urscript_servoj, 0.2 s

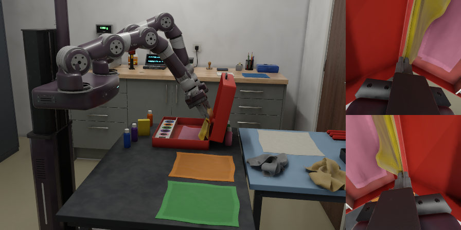R joints -43 72 -4 71 -52 27 -2, 558 165 141, 53 0 -85, 85 -1 53, 3. L joints 23 58 -2 104 -50 -16 -62, 560 348 142, 53 0 -85, -85 1 -53, 3. Torso joints 811. Base. Camera 569 -1372 586, -11 95 -28, 99 12 1
servoj([-0.7520, 1.2571, -0.0780, 1.2318, -0.9121, 0.4773, -0.0377]) # right
rq_move(247) # right
servoj([0.3966, 1.0188, -0.0313, 1.8089, -0.8717, -0.2769, -1.0746]) # left
rq_move(247) # left
set_torso([0.811])
set_base([0.000, 0.000, 0.0000])

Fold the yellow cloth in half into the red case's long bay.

servoj([-0.7619, 1.2652, -0.0539, 1.2422, -0.9509, 0.4673, 0.0255]) # right
rq_move(255) # right
servoj([0.4060, 1.0246, 0.0107, 1.8031, -0.7602, -0.3050, -1.1987]) # left
rq_move(255) # left
